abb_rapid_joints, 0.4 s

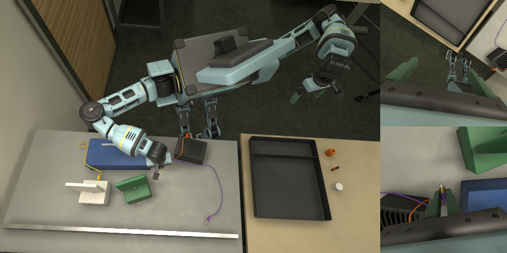R joints 139 77 -120 129 -89 82 -122, 373 -355 120, 0 1 -100, -14 -99 -1, 13. L joints 21 135 35 108 142 -96 38, 351 306 434, 0 0 -100, 0 -100 0, 110. Torso joints 427. Base. Camera 701 -365 1234, -40 18 -90, 30 95 5
T_ROB_R: MoveAbsJ [139.3,77.0,-119.9,128.7,-89.1,82.0,-121.8], vmax, fine, tool0;
T_ROB_R: g_MoveTo 12.8;
T_ROB_L: MoveAbsJ [20.7,135.0,34.6,108.5,141.6,-95.9,37.5], vmax, fine, tool0;
T_ROB_L: g_MoveTo 110.0;
Set_torso [427.0];
Set_base [0.0,0.0,0.0];

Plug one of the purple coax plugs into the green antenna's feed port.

T_ROB_R: MoveAbsJ [140.5,91.0,-118.6,130.2,-91.8,88.6,-142.1], vmax, fine, tool0;
T_ROB_R: g_MoveTo 0.0;
T_ROB_L: MoveAbsJ [20.6,135.0,34.5,108.5,141.5,-95.9,37.5], vmax, fine, tool0;
Set_base [-0.3,0.0,0.0];
